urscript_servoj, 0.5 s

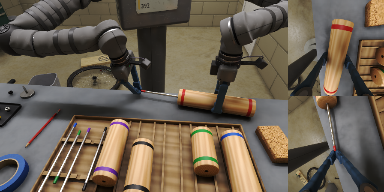R joints 57 56 -71 131 114 -99 43, 336 -150 31, -15 29 -95, 83 -48 -28, 0. L joints 77 33 -87 106 -136 108 -83, 486 107 34, 0 0 -100, 86 -51 0, 58. Camera 912 -232 475, -76 14 -63, 22 97 -5
servoj([0.9945, 0.9696, -1.2381, 2.2850, 1.9982, -1.7200, 0.7495]) # right
rq_move(255) # right
servoj([1.3391, 0.5785, -1.5105, 1.8437, -2.3790, 1.8875, -1.4440]) # left
rq_move(136) # left

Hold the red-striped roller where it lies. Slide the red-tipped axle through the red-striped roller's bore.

servoj([1.0681, 0.6878, -1.2778, 2.0855, 1.9874, -1.7771, 0.8552]) # right
servoj([1.3390, 0.5786, -1.5101, 1.8448, -2.3793, 1.8873, -1.4425]) # left
rq_move(156) # left
